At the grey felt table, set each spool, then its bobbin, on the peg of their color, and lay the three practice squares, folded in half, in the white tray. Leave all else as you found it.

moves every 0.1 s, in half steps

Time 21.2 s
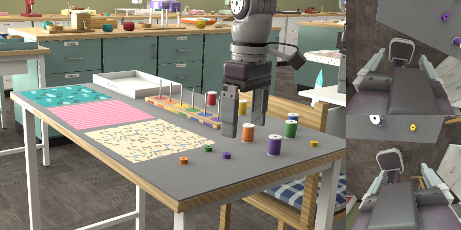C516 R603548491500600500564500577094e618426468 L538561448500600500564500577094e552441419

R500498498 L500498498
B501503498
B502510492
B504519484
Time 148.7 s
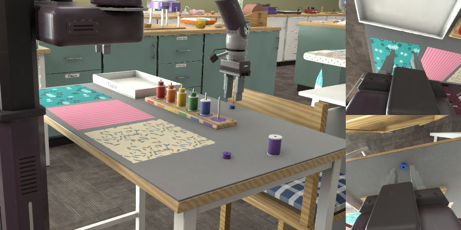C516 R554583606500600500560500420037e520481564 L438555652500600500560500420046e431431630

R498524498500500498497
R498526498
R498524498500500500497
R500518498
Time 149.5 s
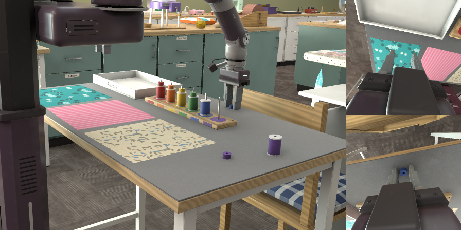C516 R554591606500600500560500420031e520489564 L438555652500600500560500420046e431431630

R499500496500500500497
hold
R500498498500500500497
R500498498500500500497
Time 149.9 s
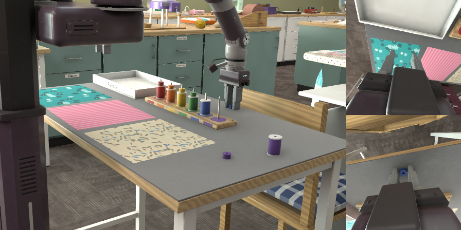C516 R554591606500600500560500420025e520489564 L438555652500600500560500420046e431431630

R498498498500500500497
R498498498500500500497
R498498498500500500497
R500498498502500500497
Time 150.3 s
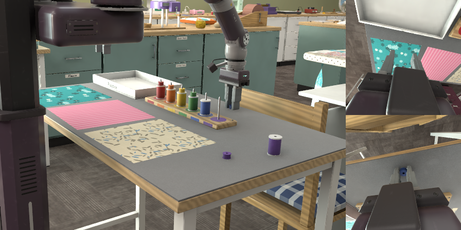C516 R553591606500600500560500420020e520489564 L438555652500600500560500420046e431431630

R500498498502500500497
R498498498500500500497
hold
R498498498500500498497
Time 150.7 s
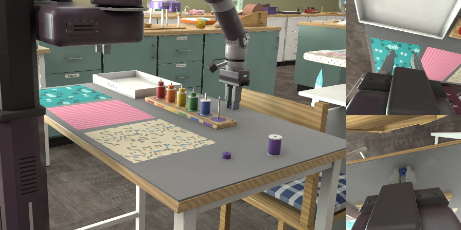C516 R553591606500600500560500420019e520489564 L438555652500600500560500420046e431431630

hold
R501498496500500500500
hold
hold
R498498498
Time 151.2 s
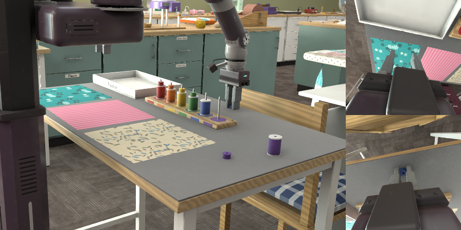C516 R554591606500600500560500420019e520489564 L438555652500600500560500420046e431431630

R498490498
R498476498
R498456498
R498434498
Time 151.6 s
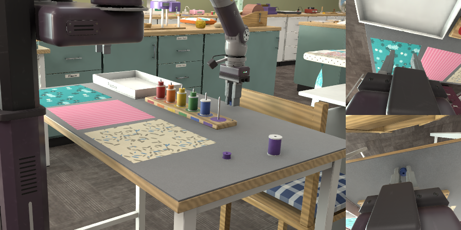C516 R553586606501600500560500420019e520484564 L438555652500600500560500420046e431431630

R497420493
R491412486
R480420471
R466438451
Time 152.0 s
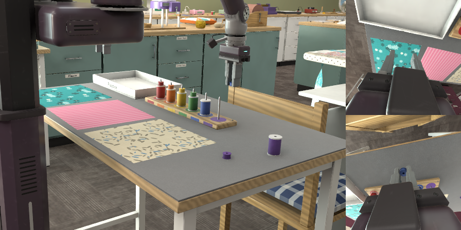C516 R552571604501600501560500420019e518465562 L438555652500600500560500420046e431431630

R453462434
R447482427
R443494424
R444498422
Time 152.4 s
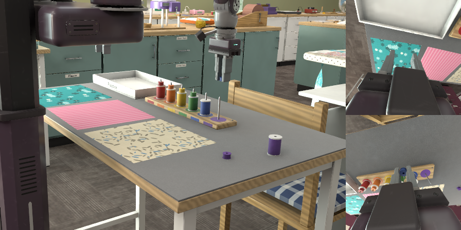C516 R541565588501600501560500420019e514451556 L438555652500600500560500420046e431431630

R445500424500500502497
R449504427
R458508439
R471510457
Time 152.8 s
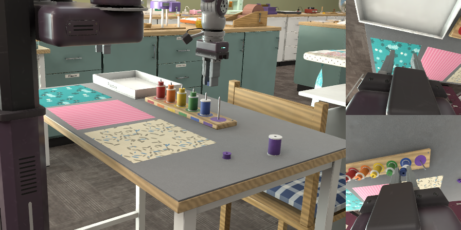C516 R531566574501600501560500420019e511445550 L438555652500600500560500420046e431431630

R481508475
R490504488
hold
hold
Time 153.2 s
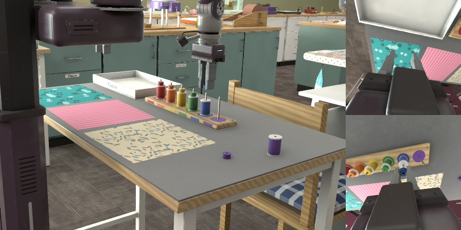C516 R528567571500600500560500420019e511445550 L438555652500600500560500420046e431431630

R500500498
R499506496
R497510495
R498510498
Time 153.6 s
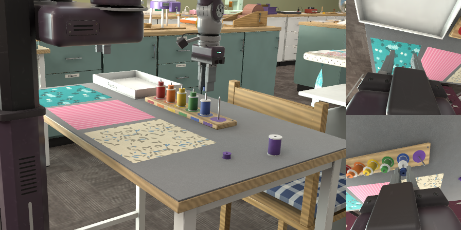C516 R528569570500600500560500420019e511446550 L438555652500600500560500420046e431431630

R500510498
R500510498
R498510498
R498510498
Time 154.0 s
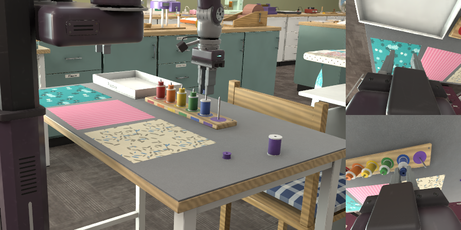C516 R528571571500600500560500420019e512448551 L438555652500600500560500420046e431431630

R498510498
R499510496
R499510496
R498510498
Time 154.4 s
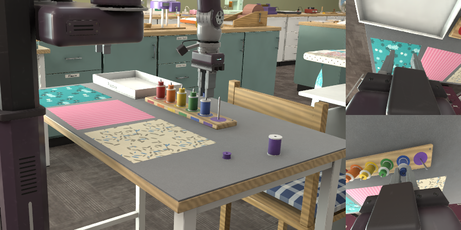C516 R528573571500600500560500420019e512450552 L438555652500600500560500420046e431431630

R498510498
R499510496
R499508496
hold
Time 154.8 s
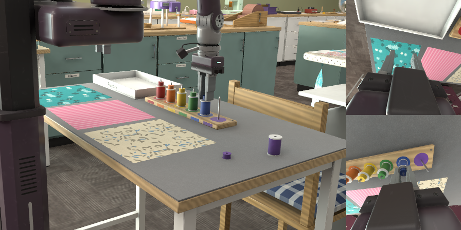C516 R528576571500600500560500420019e513452552 L438555652500600500560500420046e431431630

hold
hold
R498498498500500500527
hold
hold
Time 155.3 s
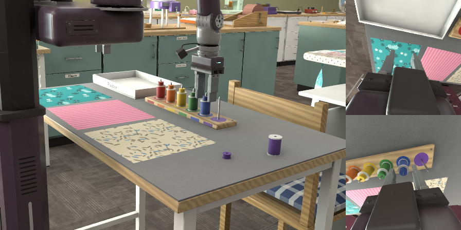C516 R528576570500600500560500420046e513453552 L438555652500600500560500420046e431431630

hold
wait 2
R498494498
R498480498
R501462494
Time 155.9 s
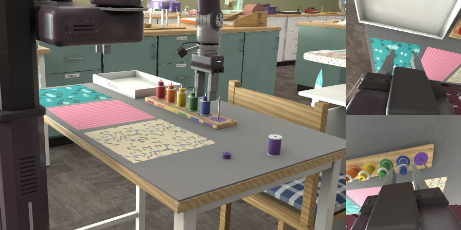C516 R528575571500600500560500420046e512451552 L438555652500600500560500420046e431431630

R505446487
R513446470
R526466448
R534486430
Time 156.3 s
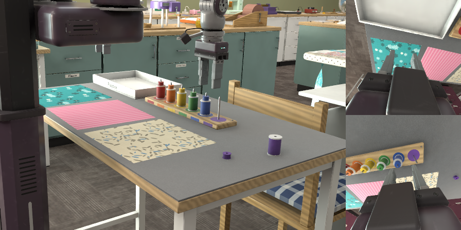C516 R530564566500600501560500420046e513442545 L438555652500600500560500420046e431431630

R538498422
R540500421
R540500421
R538500420
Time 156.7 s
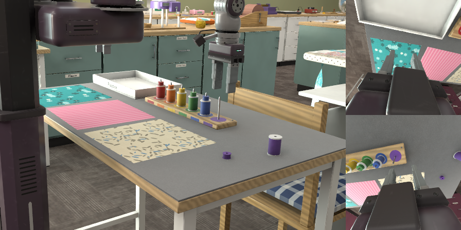C516 R539564551500600501560501420046e520441535 L438555652500600500560500420046e431431630

R538500420
R538502422
R540502423
R540500421
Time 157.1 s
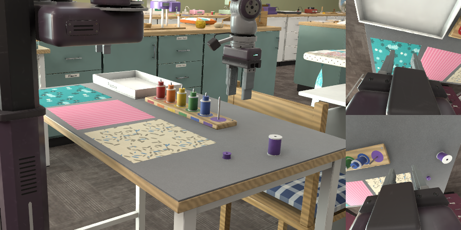C516 R549564532500600501560501420046e525442523 L438555652500600500560500420046e431431630

R538500420
R538500422
R538502422
R540504421
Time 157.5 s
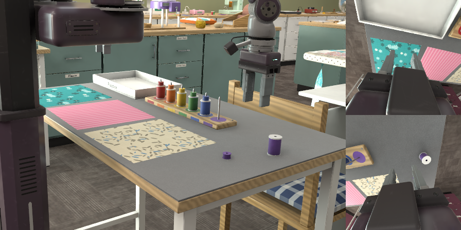C516 R557564516500600501560501420046e530443512 L438555652500600500560500420046e431431630

R540508423
R534520430
R526538446
R516548465
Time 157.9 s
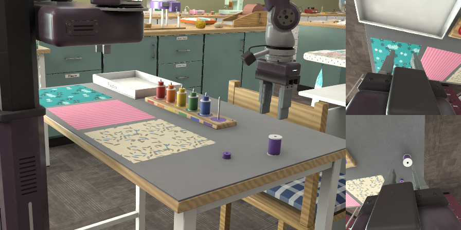C516 R564568503500600501560501420046e535449502 L438555652500600500560500420046e431431630

R508542481
R501528494
R498512498
hold
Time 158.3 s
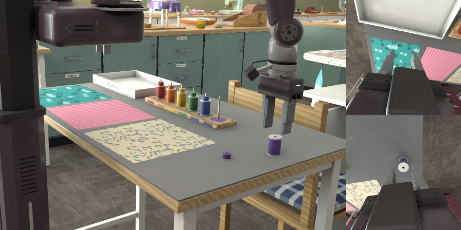C516 R566576500500600500560500420046e537455501 L438555652500600500560500420046e431431630

hold
hold
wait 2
R498498502
hold
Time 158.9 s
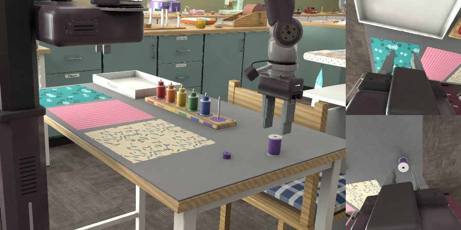C516 R566576500500600500560500420046e537455501 L438555652500600500560500420046e431431630

hold
hold
R500506500
R500514500
R498524500
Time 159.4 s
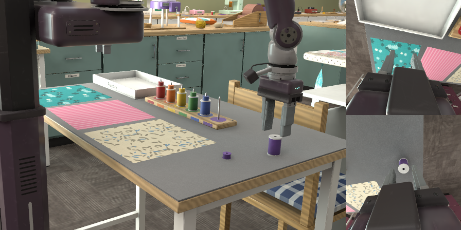C516 R566578500500600500560500420046e538456501 L438555652500600500560500420046e431431630

R498532500
R498536500
R500534500
R498528500
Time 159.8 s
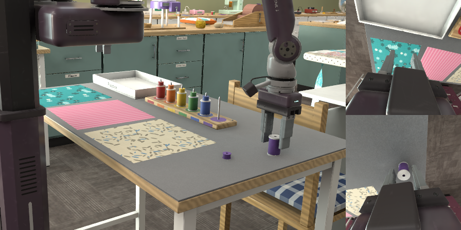C516 R566586500500600500560500420046e540463501 L438555652500600500560500420046e431431630

R498518498
R498508498
R498500500
hold
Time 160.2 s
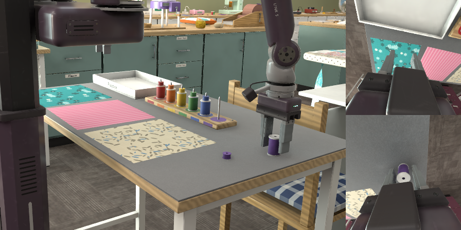C516 R566588500500600500560500420046e541466501 L438555652500600500560500420046e431431630

hold
R500498500500500500497
hold
R498498500500500500497
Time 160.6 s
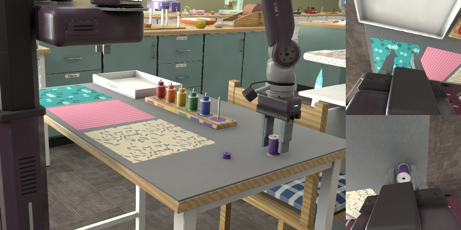C516 R566588500500600500560500420040e541466501 L438555652500600500560500420046e431431630

hold
R498498500500500500497
hold
R498498500500500500497
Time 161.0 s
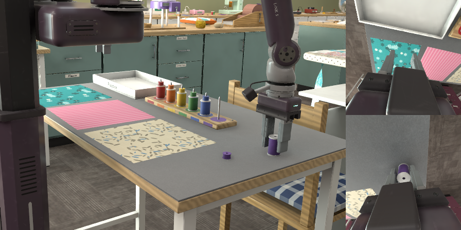C516 R566588500500600500560500420037e541466501 L438555652500600500560500420046e431431630

hold
R498498500500500500497
hold
R498498498500500498497
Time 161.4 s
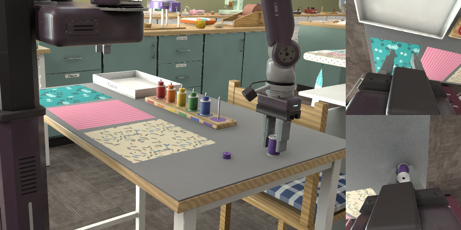C516 R566588500500600500560500420030e541466501 L438555652500600500560500420046e431431630

hold
R498500500500500500497
hold
hold
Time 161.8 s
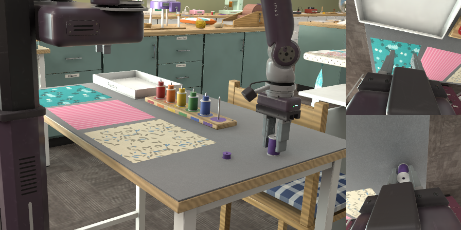C516 R566588500500600500560500420030e540466501 L438555652500600500560500420046e431431630

hold
R500486500
R500470500
R498448500
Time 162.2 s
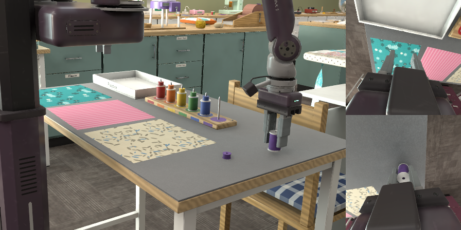C516 R566585500500600500560500420030e540463501 L438555652500600500560500420046e431431630

R496432499
R495422505
R491420512
R485430531
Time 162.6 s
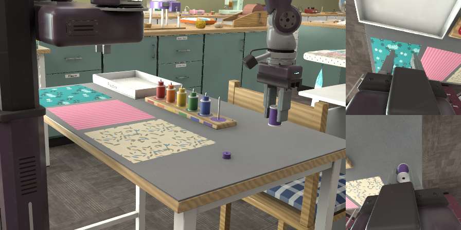C516 R565569501501600500560499420030e535449502 L438555652500600500560500420046e431431630

R475444550
R467466564
R463484572
R463494576
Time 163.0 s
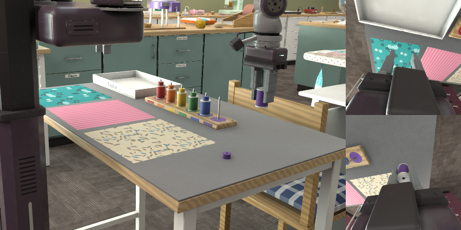C516 R558561516501600499560499420030e529441511 L438555652500600500560500420046e431431630

R462498578
R462500578
R461500575
R461498575
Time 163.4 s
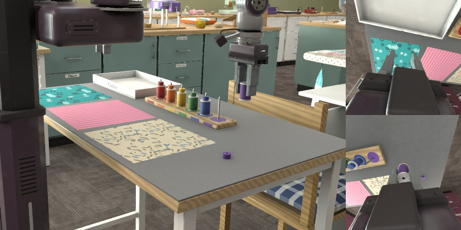C516 R550561533501600499560499420030e525440522 L438555652500600500560500420046e431431630

R462498578
R462498578
R463500576
R465504572
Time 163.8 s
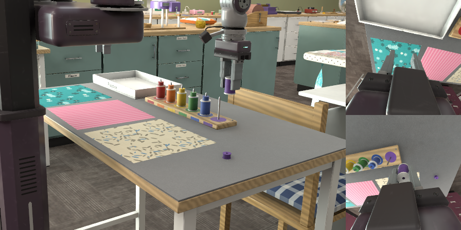C516 R542561549501600499560499420030e520440533 L438555652500600500560500420046e431431630

R469506567
R475508550
R482510533
hold
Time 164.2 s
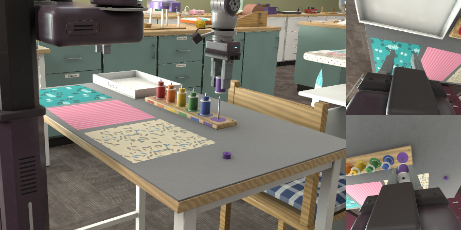C516 R538563558501600500560499420030e517442541 L438555652500600500560500420046e431431630

R497502503
hold
hold
hold
R498502498
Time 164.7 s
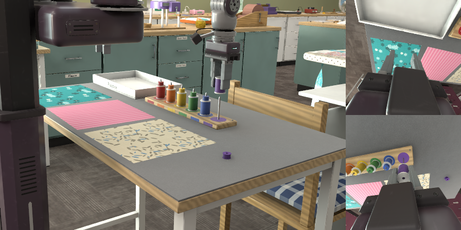C516 R537564559500600500560500420030e517442541 L438555652500600500560500420046e431431630

R500508498
R500510498
R500510498
R498510498
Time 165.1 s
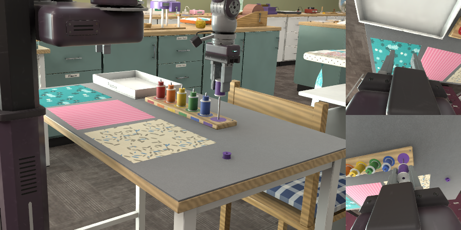C516 R538566559500600500560500420030e517444542 L438555652500600500560500420046e431431630

R498510498
R498510498
R498510498
R498510498
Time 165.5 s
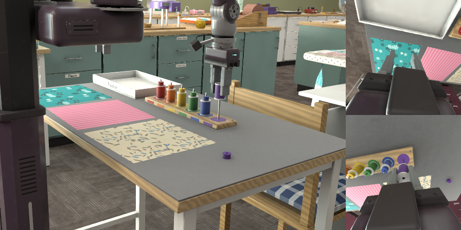C516 R538568559500600500560500420030e518446543 L438555652500600500560500420046e431431630

R500510498
R500510500
R498510500
R498510498
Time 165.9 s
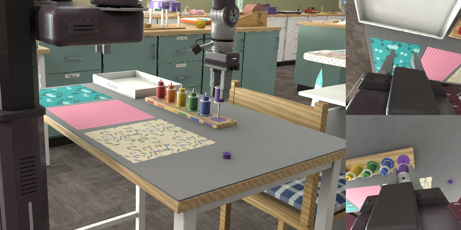C516 R538571559500600500560500420030e519448543 L438555652500600500560500420046e431431630

R498510498
R498510498
R500508498
R500508498
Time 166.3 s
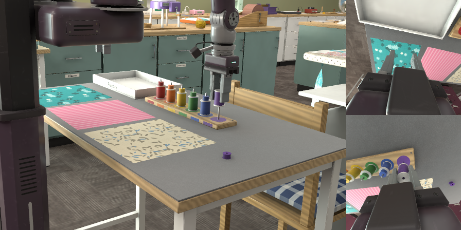C516 R538573559500600500560500420030e520450544 L438555652500600500560500420046e431431630

R498510498
R498510498
R500510498
R500510498
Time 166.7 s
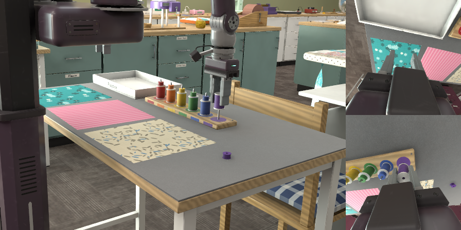C516 R538576559500600500560500420030e521452544 L438555652500600500560500420046e431431630

R498510498
R498510500
R498510500
R498510498
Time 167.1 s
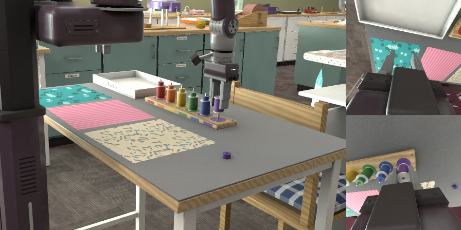C516 R538578559500600500560500420030e521455545 L438555652500600500560500420046e431431630

R500510498
R500508498
R500508498
R498510498
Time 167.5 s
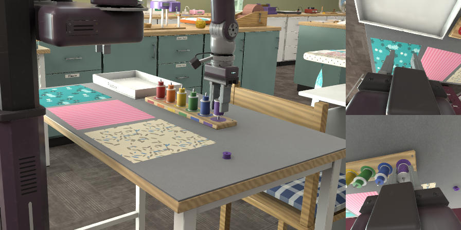C516 R538581559500600500560500420030e522457545 L438555652500600500560500420046e431431630

R498510498
R498510498
R500510498
hold
